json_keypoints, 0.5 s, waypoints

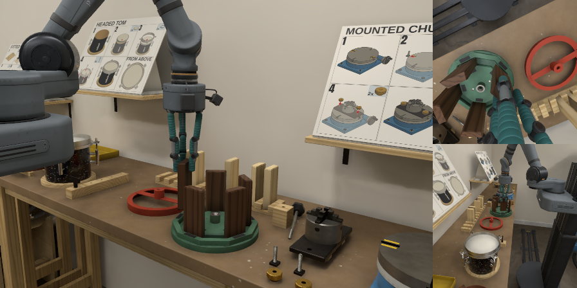R 415 -119 163, 0 1 -100, -30 95 1, 27. Base. Camera -251 -704 414, 79 58 -22, 59 -81 1
{"arm": {"points": [415.3, -120.2, 283.2, 422.1, -141.3, 162.9, 407.7, -96.1, 163.5]}, "base": [0.0, 0.0, 0.000]}

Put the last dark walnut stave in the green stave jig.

{"arm": {"points": [414.0, -121.7, 279.4, 419.3, -139.5, 159.2, 407.5, -102.8, 159.5]}}
